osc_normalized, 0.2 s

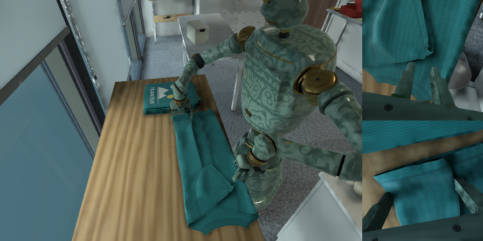R 465 -178 817, -3 1 -100, -99 17 3, 101. L 375 323 895, 33 -5 -94, -93 16 -33, 26. Base. Camera 690 684 1617, -18 -71 -68, -96 28 -4

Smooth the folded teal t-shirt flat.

[-0.004, 0.002, 0.000, 0.000, 0.000, 0.000, -0.83, 0.000, 0.000, 0.000, 0.000, 0.000, 0.000, 0.53, 0.000, 0.000, 0.000]
